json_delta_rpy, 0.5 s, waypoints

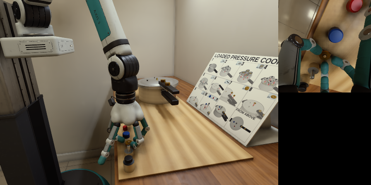R 407 -378 16, 0 0 -100, 89 -46 0, 29, tips 0 -22 133, 110 -36 131, 13 18 132, -13 19 132, -112 -36 130. Base. Camera 375 -828 328, 16 94 -30, 98 -18 -4

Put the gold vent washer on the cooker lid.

{"arm": {"position": {"x": 0.2, "y": -0.3, "z": 0.5}, "rotation": {"roll": -0.1, "pitch": -0.1, "yaw": 0.0}, "grip": 0.01, "thumb": {"thumb_x": 0.0, "thumb_y": 8.4, "thumb_z": 0.0}, "index": {"index_x": 2.4, "index_y": -1.1, "index_z": -2.8}, "middle": {"middle_x": -5.3, "middle_y": -7.2, "middle_z": 0.1}, "ring": {"ring_x": 5.4, "ring_y": -7.2, "ring_z": 0.1}, "little": {"little_x": -1.3, "little_y": -0.3, "little_z": -0.6}}}
